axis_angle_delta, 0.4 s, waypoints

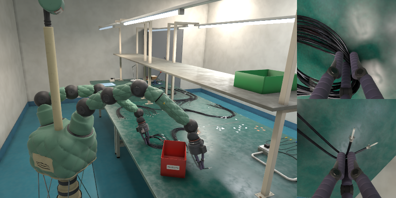R 127 -892 120, -2 -32 -95, 45 -85 28, 5. L 436 -426 19, -5 -35 -93, -79 59 -18, 14. Camera -936 -1028 807, 88 39 -28, 41 -91 2

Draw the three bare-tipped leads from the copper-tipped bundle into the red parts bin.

right position: -0.2 0.0 -0.5; rotation: 0.31 -0.06 -0.95 1.0; gripper: 0.0
left position: -0.3 0.2 -0.9; rotation: 0.80 0.60 -0.07 0.7; gripper: 0.0
